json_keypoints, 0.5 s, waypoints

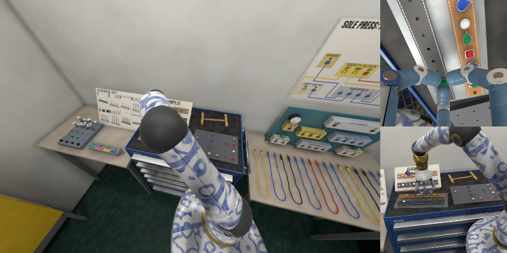R 492 200 1032, -1 -2 -100, 25 -97 1, 10, tips 0 -12 132, 11 6 132, -12 7 133. Base. Camera 18 138 1605, 66 -11 -74, -17 -99 0
{"arm": {"points": [492.9, 202.0, 1152.4, 488.5, 214.6, 1032.2, 495.8, 185.8, 1032.6], "thumb": [0.0, -11.9, 132.3], "index": [11.4, 6.0, 132.1], "middle": [-11.9, 6.8, 132.8]}, "base": [0.0, 0.0, 0.000]}

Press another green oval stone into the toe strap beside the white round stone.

{"arm": {"points": [527.6, 295.4, 1131.8, 523.0, 303.8, 1011.8, 532.9, 286.4, 1011.8], "thumb": [0.0, -9.2, 130.3], "index": [6.4, 6.0, 130.1], "middle": [-6.6, 4.1, 129.2]}, "base": [0.1, -0.2, 0.000]}
